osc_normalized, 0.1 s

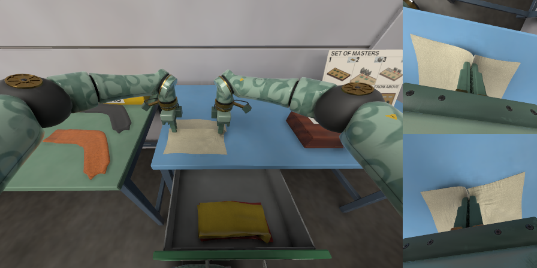R 628 -84 833, 0 0 -100, -100 5 0, 2. L 635 120 834, 1 -2 -100, 100 -4 1, 2. Base. Head 0 46. Camera 203 0 1247, 70 0 -72, 0 -100 0

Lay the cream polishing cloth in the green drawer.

[0.001, 0.000, 0.002, 0.000, 0.000, 0.000, 1.00, 0.001, -0.005, 0.001, 0.000, 0.000, 0.000, 1.00, 0.000, 0.000, 0.000, 0.000, 0.000]
